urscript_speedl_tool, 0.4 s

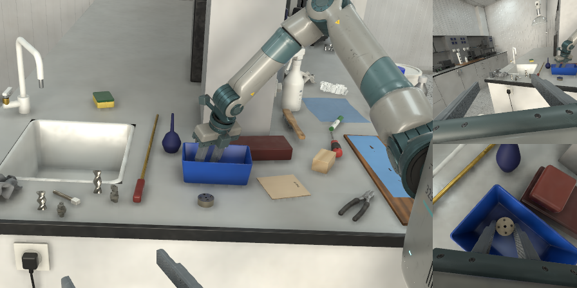R 19 729 1366, -20 94 29, 83 0 55, 43. L -102 487 580, -52 7 85, 85 1 52, 128. Camera 752, 3 43 90, 100 -7 0

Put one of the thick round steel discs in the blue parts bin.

speedl(in_tool([-0.002, -0.002, 0.003, 0.00, 0.01, 0.00]), a=5) # right
rq_move(139) # right
speedl(in_tool([0.000, -0.001, 0.000, 0.00, 0.00, 0.00]), a=5) # left
rq_move(0) # left
